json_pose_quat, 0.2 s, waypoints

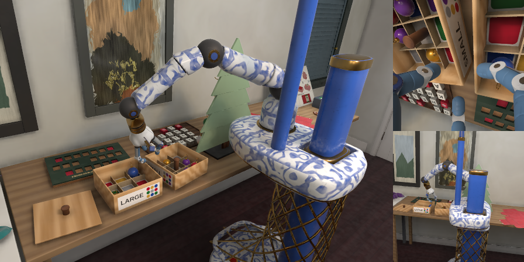R 326 452 130, 19 -37 -91, 60 78 -20, 51, tips 0 -34 146, 29 17 146, -29 17 146. Base. Camera -538 944 707, 69 -59 -43, -63 -78 6
{"arm": {"position": [0.326, 0.452, 0.130], "rotation": [0.149, 0.297, 0.931, -0.153], "gripper": 0.051, "thumb": [0.000, -0.034, 0.146], "index": [0.029, 0.017, 0.146], "middle": [-0.029, 0.017, 0.146]}, "base": [0.000, 0.000, 0.000]}

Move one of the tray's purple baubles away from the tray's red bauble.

{"arm": {"position": [0.319, 0.440, 0.132], "rotation": [0.166, 0.420, 0.880, -0.148], "index": [0.030, 0.017, 0.146], "middle": [-0.028, 0.017, 0.146]}}
